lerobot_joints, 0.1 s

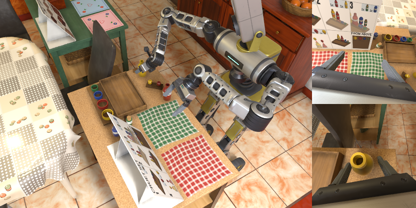R joints 65 78 -91 121 39 -96 129, 350 -457 51, 13 -63 -76, -98 -20 0, 78. L joints 105 23 -91 114 -115 80 -100, 467 -4 255, 62 -17 -77, -26 -97 0, 110. Torso joints 371. Base. Camera 933 584 1181, -34 -52 -78, -84 55 0
{"right_j1.pos": 65.0, "right_j2.pos": 77.8, "right_j3.pos": -91.4, "right_j4.pos": 121.3, "right_j5.pos": 39.3, "right_j6.pos": -95.9, "right_j7.pos": 129.2, "right_grip.pos": 71, "left_j1.pos": 105.0, "left_j2.pos": 22.9, "left_j3.pos": -91.4, "left_j4.pos": 113.8, "left_j5.pos": -114.6, "left_j6.pos": 79.6, "left_j7.pos": -100.3, "left_grip.pos": 100, "t1.pos": 371.5, "forward.pos": 0.0, "left.pos": 0.0, "turn_left.pos": 0.0}

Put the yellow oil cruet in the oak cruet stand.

{"right_j1.pos": 65.0, "right_j2.pos": 77.6, "right_j3.pos": -91.3, "right_j4.pos": 121.1, "right_j5.pos": 39.6, "right_j6.pos": -96.2, "right_j7.pos": 129.6, "right_grip.pos": 35, "left_j1.pos": 105.0, "left_j2.pos": 22.9, "left_j3.pos": -91.4, "left_j4.pos": 113.8, "left_j5.pos": -114.6, "left_j6.pos": 79.6, "left_j7.pos": -100.3, "left_grip.pos": 100, "t1.pos": 371.5, "forward.pos": -0.1, "left.pos": 0.0, "turn_left.pos": 0.0}
